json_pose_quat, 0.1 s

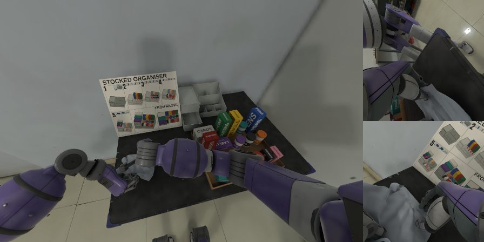R 422 106 775, -6 6 -100, 97 24 -5, 25, tips 15 27 124, 24 67 125, 6 68 126, -10 40 66. L 332 150 796, 40 -49 -77, 90 36 24, 0, tips 12 -41 126, 25 -48 125, 7 -52 127, -10 -43 56. Base. Head -11 50. Camera 158 -14 1319, 63 -12 -77, -18 -98 0
{"right": {"position": [0.422, 0.106, 0.775], "rotation": [0.043, -0.616, -0.787, -0.003], "gripper": 0.025, "thumb": [0.015, 0.027, 0.124], "index": [0.024, 0.067, 0.125], "middle": [0.006, 0.068, 0.126], "ring": [-0.010, 0.040, 0.066]}, "left": {"position": [0.332, 0.150, 0.796], "rotation": [0.328, 0.561, 0.756, -0.084], "gripper": 0.000, "thumb": [0.012, -0.041, 0.126], "index": [0.025, -0.048, 0.125], "middle": [0.007, -0.052, 0.127], "ring": [-0.010, -0.043, 0.056]}, "base": [0.000, 0.000, 0.000], "head": [-0.184, 0.872]}

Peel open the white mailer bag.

{"right": {"position": [0.422, 0.106, 0.774], "rotation": [0.045, -0.616, -0.787, -0.001], "gripper": 0.021, "thumb": [0.015, 0.031, 0.124], "index": [0.024, 0.065, 0.125], "middle": [0.006, 0.065, 0.125], "ring": [-0.010, 0.041, 0.067]}, "left": {"thumb": [0.016, -0.065, 0.117], "index": [0.020, -0.039, 0.121], "middle": [0.005, -0.040, 0.120], "ring": [-0.010, -0.042, 0.056]}}
